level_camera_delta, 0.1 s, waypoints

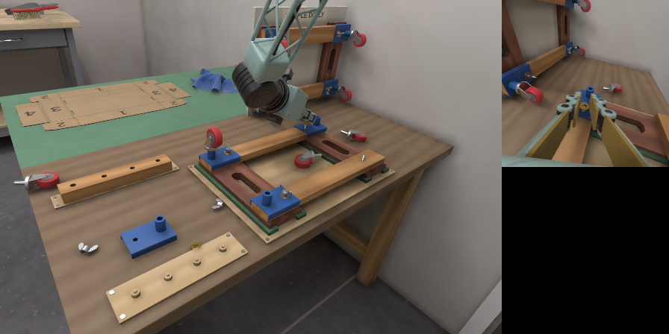R 208 399 936, 54 51 67, 78 0 -63, 21. Base. Camera 1297, 4 54 84, 100 -7 0

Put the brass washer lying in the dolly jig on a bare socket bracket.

R500510500500500500496 B500500500
